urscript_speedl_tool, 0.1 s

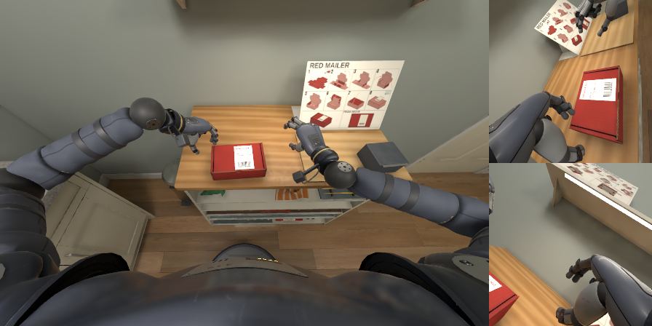R 164 438 398, -23 71 67, -23 -71 67, 52, tips 15 13 124, 23 80 126, 6 81 125, -10 40 66, -22 39 59. L -139 453 365, 0 100 0, -72 0 -70, 53, tips 14 -13 124, 24 -81 126, 6 -81 126, -10 -40 66, -21 -39 59. Base. Head 0 57. Camera 1496, 0 84 54, 100 0 0

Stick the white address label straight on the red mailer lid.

speedl(in_tool([0.000, 0.000, 0.000, 0.00, 0.00, 0.00]), a=5) # right
rq_move(116) # right
set_thumb([0.000, 0.000, 0.000]) # right
set_index([0.000, 0.000, 0.000]) # right
set_middle([0.000, 0.000, 0.000]) # right
set_ring([0.000, 0.000, 0.000]) # right
set_little([0.000, 0.000, 0.000]) # right
speedl(in_tool([-0.158, 0.138, -0.030, 0.00, 0.00, 0.00]), a=5) # left
rq_move(116) # left
set_thumb([0.000, 0.000, 0.000]) # left
set_index([0.000, 0.000, 0.000]) # left
set_middle([0.000, 0.000, 0.000]) # left
set_ring([0.000, 0.000, 0.000]) # left
set_little([0.000, 0.000, 0.000]) # left
set_base([0.000, 0.000, 0.00])
set_head([0.00, 0.00])
